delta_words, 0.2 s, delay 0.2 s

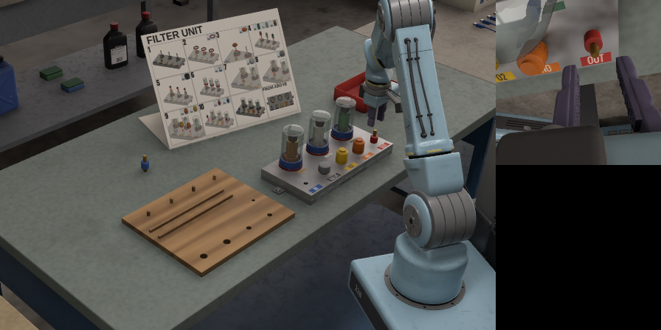R 356 970 1712, 0 100 2, 69 -1 72, 32. Base. Camera 1918, 2 55 84, 100 -4 0

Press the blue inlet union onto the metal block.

R left 91 up 59 near 19 tipaway 1 cw 4 tipleft 1 B500500500
